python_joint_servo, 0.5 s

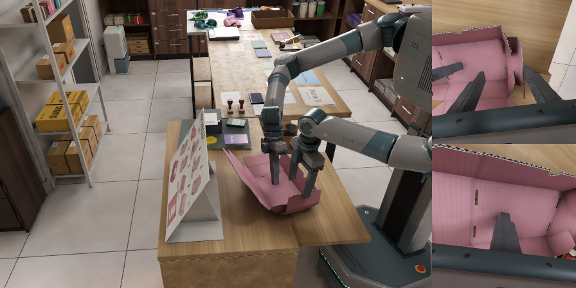R joints 66 25 -85 83 79 -62 54, 655 -32 16, 5 38 -92, -2 93 38, 0. L joints 79 28 -87 89 82 -85 62, 653 122 125, 1 -5 -100, -3 100 -5, 81. Torso joints 819. Base. Camera 1201 866 938, -26 -77 -58, -94 33 -1
right.servo_j([1.149, 0.445, -1.478, 1.446, 1.381, -1.079, 0.948])
right.gripper.move(0.000)
left.servo_j([1.386, 0.490, -1.521, 1.549, 1.429, -1.480, 1.085])
left.gripper.move(0.081)
torso.move(0.819)
base.move(0.000, 0.000, 0.000)

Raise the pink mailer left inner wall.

right.servo_j([1.133, 0.435, -1.488, 1.426, 1.373, -1.069, 0.939])
left.servo_j([1.308, 0.437, -1.596, 1.517, 1.280, -1.414, 1.102])
left.gripper.move(0.070)
torso.move(0.817)
